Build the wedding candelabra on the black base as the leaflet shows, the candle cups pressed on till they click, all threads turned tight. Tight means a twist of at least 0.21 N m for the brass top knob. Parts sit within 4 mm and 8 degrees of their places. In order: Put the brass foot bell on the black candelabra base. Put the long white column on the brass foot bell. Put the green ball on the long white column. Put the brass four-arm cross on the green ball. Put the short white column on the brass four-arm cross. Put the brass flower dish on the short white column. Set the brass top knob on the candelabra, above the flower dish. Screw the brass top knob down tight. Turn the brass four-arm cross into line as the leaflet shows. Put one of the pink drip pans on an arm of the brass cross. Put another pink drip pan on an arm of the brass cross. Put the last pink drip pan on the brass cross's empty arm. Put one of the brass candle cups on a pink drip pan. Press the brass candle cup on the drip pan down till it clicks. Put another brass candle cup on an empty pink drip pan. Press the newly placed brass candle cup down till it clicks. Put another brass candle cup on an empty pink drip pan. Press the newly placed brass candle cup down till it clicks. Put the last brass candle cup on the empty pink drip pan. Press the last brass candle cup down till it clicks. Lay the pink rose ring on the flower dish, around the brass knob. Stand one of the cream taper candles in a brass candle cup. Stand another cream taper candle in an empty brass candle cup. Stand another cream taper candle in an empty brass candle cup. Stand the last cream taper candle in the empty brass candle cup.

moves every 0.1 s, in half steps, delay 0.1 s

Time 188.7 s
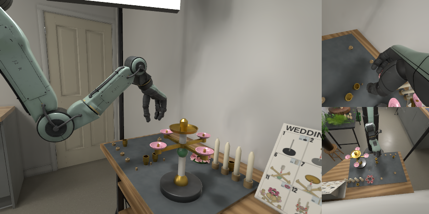C510 R495548445500600500568500573042t520526649i531587650m508587650r487548580e418541384

R438544566
R438546564
R436546565
R435548563
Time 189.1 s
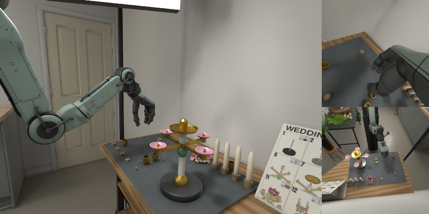C510 R481558460500600500568500573042t520526649i531587650m508587650r487548580e408543385

R437550562
R437552562
R439552560
R441556558500500500500
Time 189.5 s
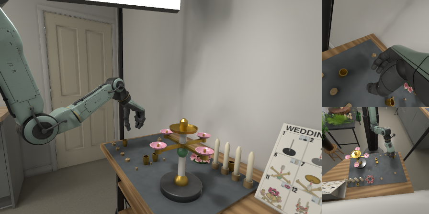C510 R467569474500600500568500573042t520526649i531587650m508587650r487548580e402544385

R446558551
R462552535
R480544519
R493526507
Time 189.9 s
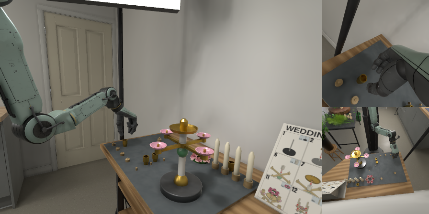C510 R456582485500600499568500573042t520526649i531587650m508587650r487548580e399544387

hold
hold
hold
R498516500
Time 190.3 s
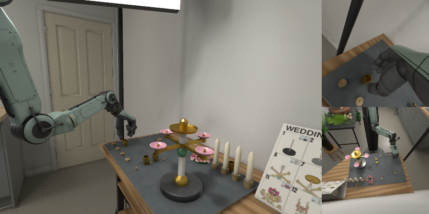C510 R455585486500600500568500573042t520526649i531587650m508587650r487548580e398545386

R496532502502498500500
R495536505
R495532505t500502500i500498500m500498500
R496522502t500505500i500495500m500495500
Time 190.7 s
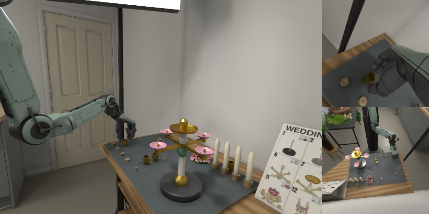C510 R454590487500600500567500574042t520526649i531587650m508587650r487548580e398545385

R498510502t500505500i500495500m500495500
Rt500505500i500494500m500495500
Rt500505500i500494500m500495500
Rt500504500i500494500m500495500
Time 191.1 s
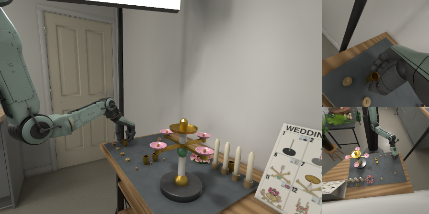C510 R453594487500600501567499574031t520531649i531581650m508581650r487548580e397545385

Rt500504500i500494500m500495500
Rt499500500i500494500m500494500
Rt500504499i500498499m500498499
Rt501511497i499497498m500497498r500500497
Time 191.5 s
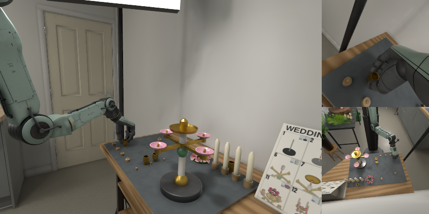C510 R453593487500600501567499574024t520533649i531575651m508576651r487548580e397545385

Rt502518495i499496498m500495497r500500496
Ri499494498
Ri499492498m499492497r500500496
hold
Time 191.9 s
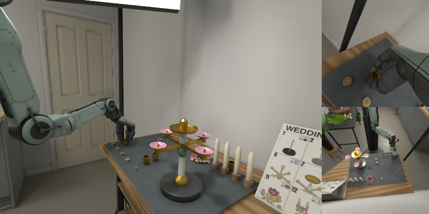C510 R453594487500600501567499574021t520536648i531575650m508577650r487548576e397545385

Rr500500497
R500496498r500500497
R500480498
R505460493r500501497
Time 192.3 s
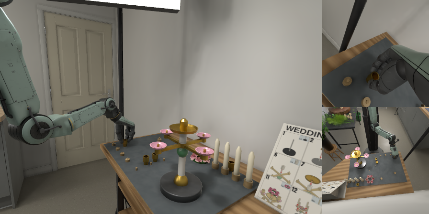C510 R453593487500600501567499574021t520535648i531575650m508576650r487549572e397545385

R519448477
R535444457
R545442442r499501498
R548442435
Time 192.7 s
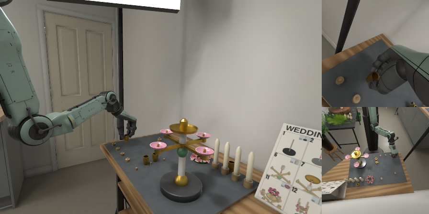C510 R457583482500600501567499574021t520535648i531575650m508576650r487549569e398545384

R550442433
R552444435r500502499
R552446435
R554446433
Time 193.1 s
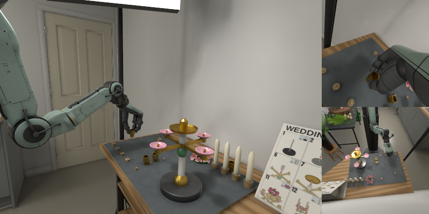C510 R468570468500600501567499574021t520535648i531575650m508576650r486551568e400545381

R554446433
R554448431
R554450431
R556450432
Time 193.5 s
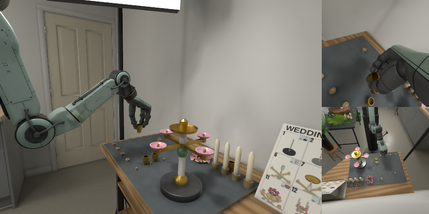C510 R480558452500600501567499574021t520535648i531575650m508576650r486552567e405545380

R556452430
R558456430
R562462430
R564468429
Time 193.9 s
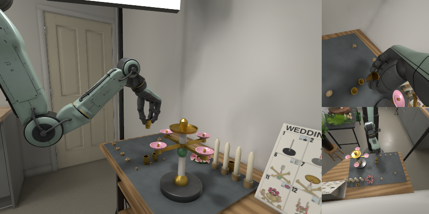C510 R492548437500600501567499574021t520535648i531575650m508576650r486552567e414543380

R566474431
R564480433
R553484445
R537490461
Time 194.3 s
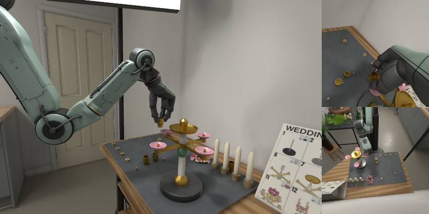C510 R506542422500600501567499574021t520535648i531575650m508576650r486552567e426539377

R518496482
R504498498
hold
hold
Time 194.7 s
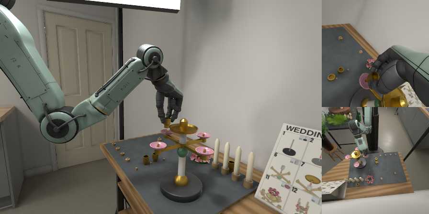C510 R511541416500600501567500574021t520535648i531575650m508576650r486552567e430538376

R502510500
R502522500
R500526500
R500522500
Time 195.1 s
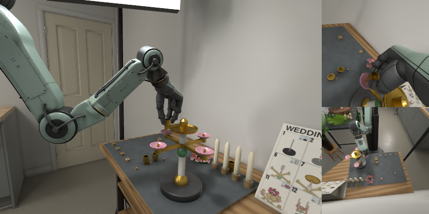C510 R512543416500600501567500574021t520535648i531575650m508576650r486552567e428538376

R500512500
hold
hold
Rt500511498i499494499m500494498
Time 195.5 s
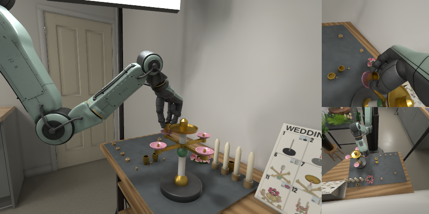C510 R512546416500600501567499574021t520535648i531575650m508576650r486552567e427539375

Rt500504499i500498499m500498499
Rt500499500i500501500m500501500
hold
Ri500501500m500501500
Rt500500499i500501500m500501500
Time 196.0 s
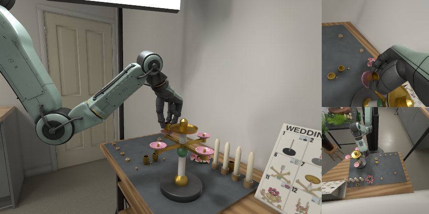C510 R512546416500600501567499574024t520533649i531576650m508578650r486552567e427539375

Rt500497500i500503500m500503500
Rt500496500i500504500m500503500
Rt500497500i500503500
Rt500499500i500503500m500502500r500498504
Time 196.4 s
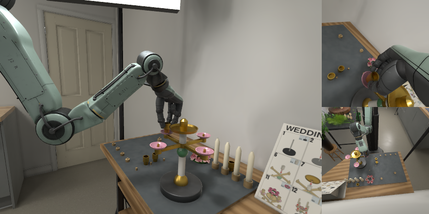C510 R512546416500600500567500574029t520531648i531579650m508580650r486552567e427539375

Rt500501500m500501500r500499506
Rr500499506
R500498500r500499507
R498484498i499500500
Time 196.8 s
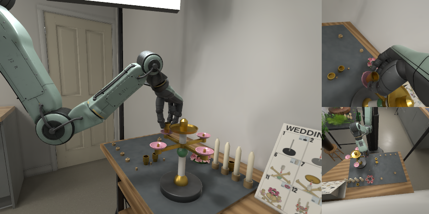C510 R512546416500600500567500574032t520531648i531581650m508582650r486551573e427539375

R496470499498500500500t500501500i499498500m500498500r500498505
R498472498t500504500i500494500m500494500
R500482500t500508500i500495500
R500492500t500509501i500495500m500494500
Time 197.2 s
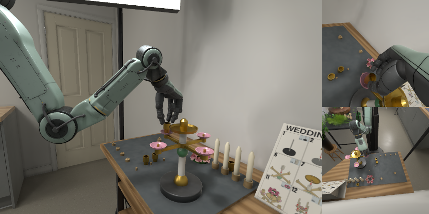C510 R511542416500600500567500574028t520532648i531579650m508580650r486548579e429538376

Rt500503500i500495500m500494500
Rt500503500i500495500
Rt500510497i499494499m500494498r500500499
R500502500t499500500i500499500m500499500r500500501
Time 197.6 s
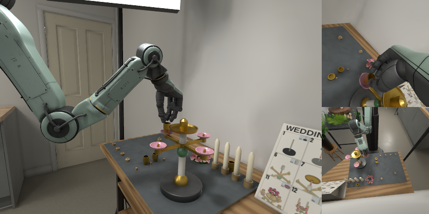C510 R511541416500600500567500574014t520539649i531573650m508572650r486548579e430538376

R500504500t500503499i500497499m500498499r501500500
R500506500t500497501i500501500m500502500r500500501
R500510500i500501500m500502500
R500516500t500498501
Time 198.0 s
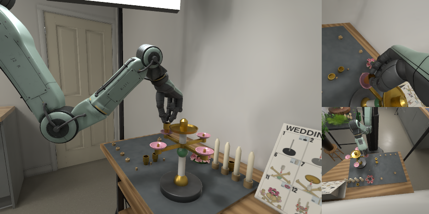C510 R511541416500600500567500574008t520543648i531569649m508569649r487548580e429538376

R500520500
R500528500
R500536498
R500540498i501503502
